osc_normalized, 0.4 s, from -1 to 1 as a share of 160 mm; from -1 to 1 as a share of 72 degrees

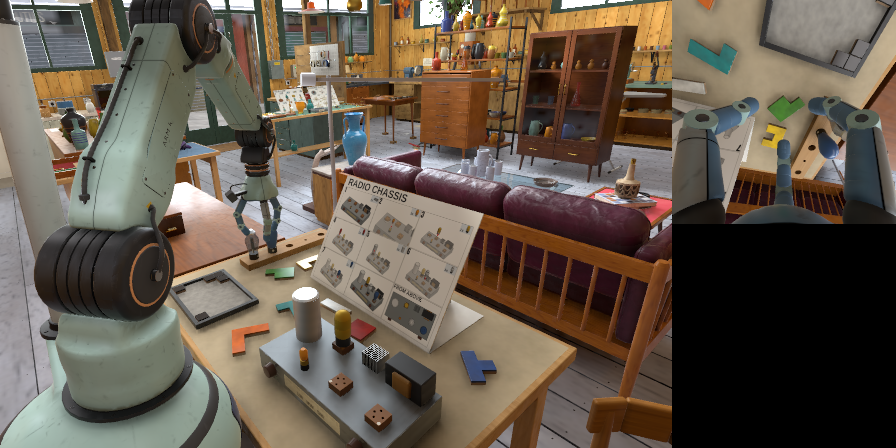R 375 336 162, -5 0 -100, 23 97 -1, 64, tips 0 -40 147, 34 20 146, -35 20 146. Base. Camera -53 -546 565, 56 74 -38, 78 -62 -5

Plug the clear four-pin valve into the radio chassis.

[0.131, 0.541, -0.096, 0.014, -0.022, 0.607, 0.10, 0.000, 0.000, 0.000, 0.000, 0.000, 0.000, 0.000, 0.000, 0.000, 0.000, 0.000, 0.000]
